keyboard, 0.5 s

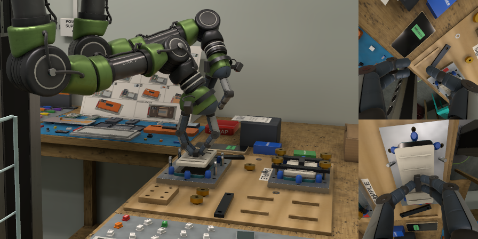R 52 342 1355, 0 100 1, -97 0 26, 9, tips 0 -14 145, 12 12 147, -12 12 146. L 112 282 1590, 0 100 0, 47 0 -88, 28, tips 0 23 129, 12 -22 130, -12 -22 130. Base. Camera 411, 1 20 98, 100 -3 0

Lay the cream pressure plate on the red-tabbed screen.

R> a1 f15 w1 k1 e1 x9
